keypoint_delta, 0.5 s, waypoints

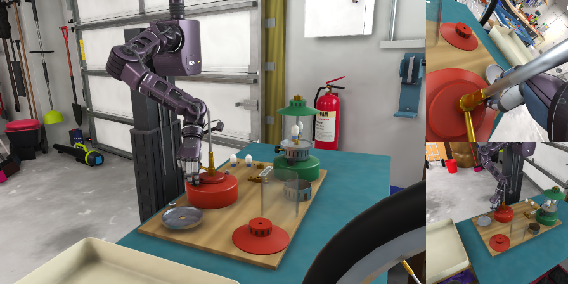R -66 366 897, 0 100 0, -16 0 -99, 24, tips 12 21 105, 20 56 106, 5 57 106, -8 35 47, -18 35 43. Base. Camera 1281, -1 28 96, 100 4 0

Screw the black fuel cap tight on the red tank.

R499500500459499496538500505t501497500i500504500m500503500r500499503l500499502 B500500500
